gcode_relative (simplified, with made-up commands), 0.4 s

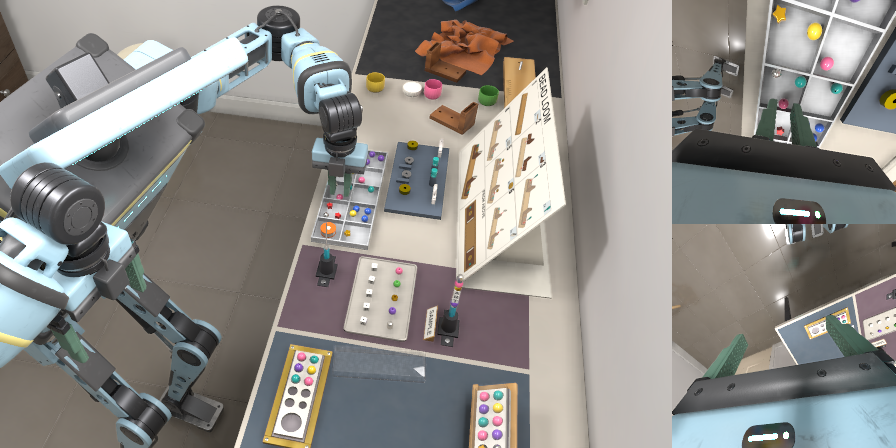R 326 -236 336, 0 0 -100, 0 100 0, 110. L 375 387 37, 1 0 -100, 97 23 1, 20. Base. Camera 790 -550 1031, -28 62 -73, 91 42 0

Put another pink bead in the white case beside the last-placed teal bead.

T2 G91 G1 X-0.4 Y0.8 Z-10.6
